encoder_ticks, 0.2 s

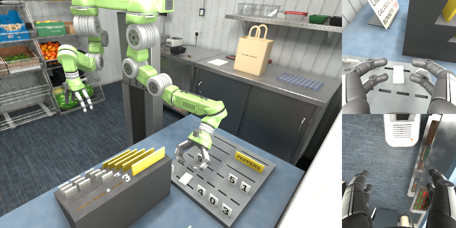R joints -32 -58 96 80 105 165 47, 314 -49 162, 0 0 -100, 0 100 0, 126, tips 18 -74 147, 18 74 147, -18 74 147, -18 -74 147. L joints 86 -21 81 32 84 -111 37, 299 592 97, 75 -5 -66, -7 -100 0, 46, tips 19 31 131, 18 -31 131, -18 -31 131, -18 31 131. Torso joints 764. Base. Camera 814 840 678, -72 -46 -52, -56 83 4
1678,1393,3137,2962,3242,3924,2587,126,18,-74,147,18,74,147,-18,74,147,-18,-74,147,3023,1807,2973,2408,3009,786,2472,46,19,31,131,18,-31,131,-18,-31,131,-18,31,131,764,0,0,2048

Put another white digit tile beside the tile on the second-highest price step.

1678,1393,3137,2962,3242,3924,2587,126,18,-74,147,18,74,147,-18,74,147,-18,-74,147,3040,1872,2883,2364,3042,794,2389,42,19,30,131,18,-30,131,-18,-30,131,-18,30,131,764,0,0,2048
